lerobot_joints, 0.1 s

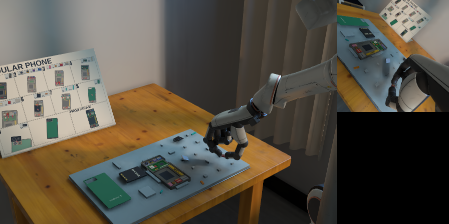R joints 5 -17 138 32 41 -78, 465 74 785, 0 3 -100, 84 54 1, 1, tips 24 51 155, 26 81 156, 9 64 89, -14 60 80, -31 59 72. Torso joints 283. Camera -494 671 1511, 82 -35 -45, -39 -92 0
{"j1.pos": 4.5, "j2.pos": -16.7, "j3.pos": 138.1, "j4.pos": 31.8, "j5.pos": 41.0, "j6.pos": -77.9, "grip.pos": 1, "thumb_x.pos": 24.4, "thumb_y.pos": 50.5, "thumb_z.pos": 154.5, "index_x.pos": 26.1, "index_y.pos": 81.4, "index_z.pos": 156.3, "middle_x.pos": 9.4, "middle_y.pos": 64.2, "middle_z.pos": 89.4, "ring_x.pos": -14.0, "ring_y.pos": 59.7, "ring_z.pos": 79.8, "little_x.pos": -31.2, "little_y.pos": 59.3, "little_z.pos": 72.5, "t1.pos": 283.4}

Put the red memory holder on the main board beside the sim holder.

{"j1.pos": -3.9, "j2.pos": -15.9, "j3.pos": 137.1, "j4.pos": 31.0, "j5.pos": 33.3, "j6.pos": -61.5, "grip.pos": 0, "thumb_x.pos": 24.4, "thumb_y.pos": 56.1, "thumb_z.pos": 152.3, "index_x.pos": 26.5, "index_y.pos": 78.0, "index_z.pos": 154.5, "middle_x.pos": 9.4, "middle_y.pos": 63.9, "middle_z.pos": 88.5, "ring_x.pos": -15.0, "ring_y.pos": 61.4, "ring_z.pos": 79.0, "little_x.pos": -30.4, "little_y.pos": 59.0, "little_z.pos": 72.8, "t1.pos": 283.4}
